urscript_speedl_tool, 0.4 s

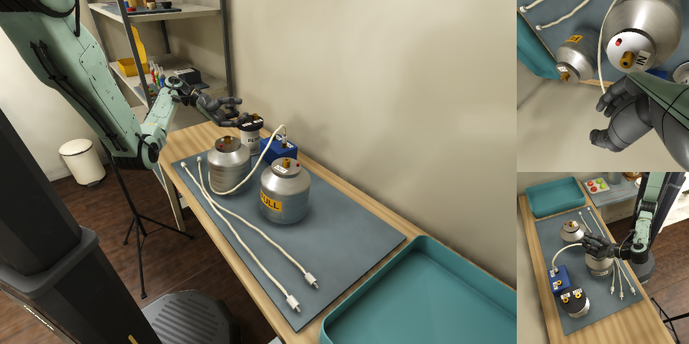R -70 371 854, 94 -28 -20, 28 96 -3, 36, tips 20 28 148, 31 84 150, 8 84 150, -13 48 80. Base. Camera 712, -1 61 79, 100 2 0

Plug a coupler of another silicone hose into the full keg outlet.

speedl(in_tool([-0.039, 0.032, -0.040, -0.16, 0.38, 0.51]), a=5)
rq_move(174)
set_thumb([0.000, 0.000, 0.000])
set_index([0.000, 0.000, 0.000])
set_middle([0.000, 0.000, 0.000])
set_ring([0.000, 0.000, 0.000])
set_base([0.000, 0.000, 0.000])
